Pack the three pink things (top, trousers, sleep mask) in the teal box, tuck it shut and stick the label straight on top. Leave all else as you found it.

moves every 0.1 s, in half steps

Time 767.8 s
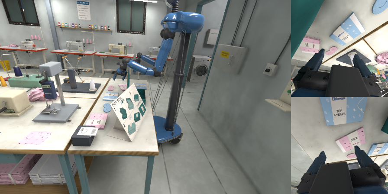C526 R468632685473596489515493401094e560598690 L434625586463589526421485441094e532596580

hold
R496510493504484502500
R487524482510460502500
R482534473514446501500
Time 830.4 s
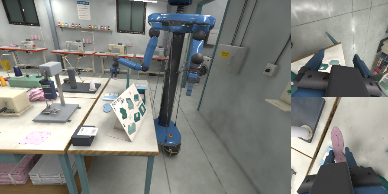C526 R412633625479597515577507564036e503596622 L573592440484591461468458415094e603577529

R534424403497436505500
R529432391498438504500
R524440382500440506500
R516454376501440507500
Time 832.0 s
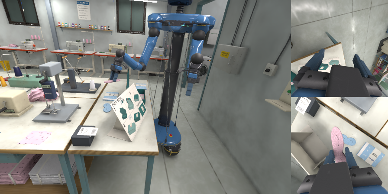C526 R435604518476594475425499566036e493586589 L572592440484591461467458415094e603577529

R508496479
R501498499
hold
hold
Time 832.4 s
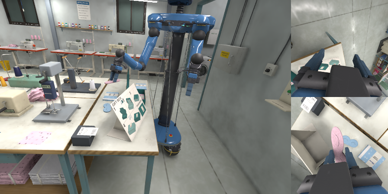C526 R436604515477594473423499563036e492586587 L572592440484591461467458415094e603577529

hold
B500501498
B500502493
B499505485
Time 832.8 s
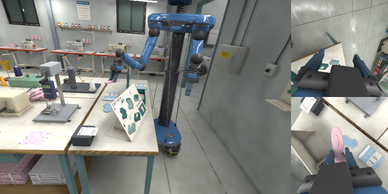C526 R436604516477594474423499564036e492586588 L571592439483591461467458416094e602577529

B498508476
B498511468
B498513461
B498515454
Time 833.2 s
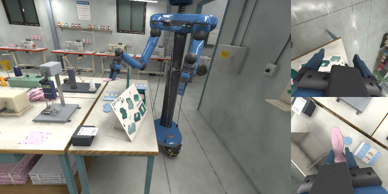C526 R431604529475594476430499571036e494586595 L558592440480591463459458419094e598577526

B497517447
B497519441
B497521436
B497523431
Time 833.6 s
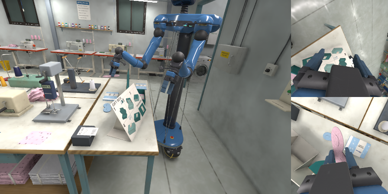C526 R424604555471594481443499582036e499586608 L534592444474591467445458428094e589577522

B497525427
B497526424
B497526421
B496526419
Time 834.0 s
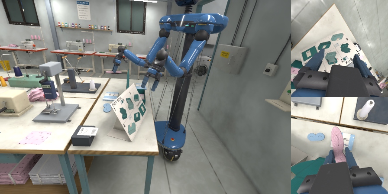C526 R424604589467594488464499593036e508586624 L505592456467591474430458442094e575577519

B496526419
B497527420
B497527420
B497526421
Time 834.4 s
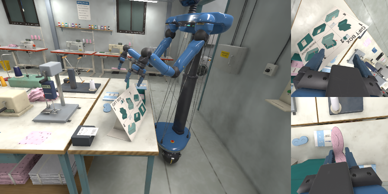C526 R430604620465594495485499599036e522586638 L480592473462591482419458459094e561577519

B497525424
B497524428
B497522432
B497520437
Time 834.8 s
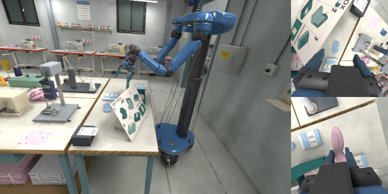C526 R446604654465594504511499599036e537586647 L457592499459591492411458481094e549577522

B497519442
B497517448
B498515455
B498512463
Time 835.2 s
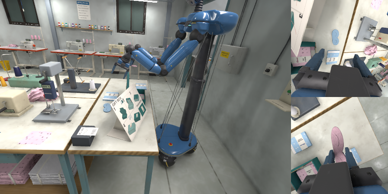C526 R460604673466594510527499596036e549586651 L446592518458591499409458496094e540577526

B498510470
B498507478
B499505486
hold
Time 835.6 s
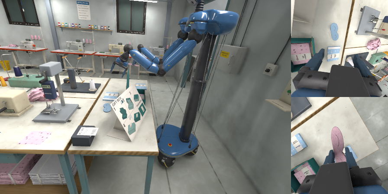C526 R467604681467594512534499594036e554586652 L442592527458591502409458502094e537577529

R500500500
hold
hold
hold
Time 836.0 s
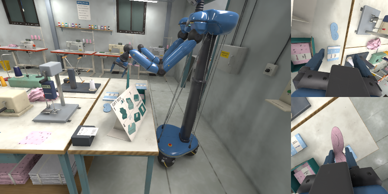C526 R467604681467594513534499594036e554586652 L442592527458591502409458502094e537577529

hold
R518510463500480497500
R533524423502458496500
R542532400502446496500
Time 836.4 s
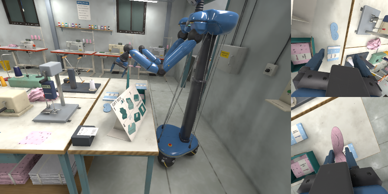C526 R472608670467594507514498599036e558588649 L442592528458591502409458502094e537577529

R546532392500442494500
R546532389500440494500
R543534392500440494500
R537538392500440494500
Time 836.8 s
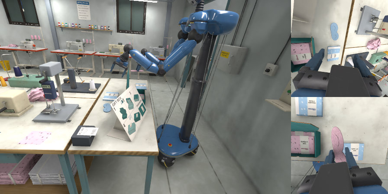C526 R481615646471596494468497595036e569593642 L442592527458591502409458502094e537577529

R532538388499440496500
R519540386499440499500
R508542386499440499500
R499546385499442499500
